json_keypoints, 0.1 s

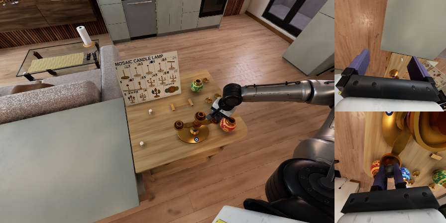R 288 -475 176, 0 -1 -100, 100 9 0, 19. L 420 310 445, 0 0 -100, 93 -36 0, 94. Base. Camera 212 -46 753, 40 -36 -84, -66 -75 0
{"right": {"points": [288.1, -473.6, 296.4, 268.8, -476.4, 176.4, 307.5, -472.8, 176.4]}, "left": {"points": [420.0, 310.3, 564.6, 473.3, 289.6, 444.7, 367.0, 330.8, 444.5]}, "base": [0.0, 0.0, 0.000]}

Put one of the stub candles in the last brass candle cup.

{"right": {"points": [287.9, -473.7, 296.6, 258.2, -477.4, 176.6, 317.9, -472.0, 176.6]}, "left": {"points": [420.0, 310.4, 564.7, 473.3, 289.6, 444.8, 367.0, 330.9, 444.6]}, "base": [0.1, 0.1, 0.000]}
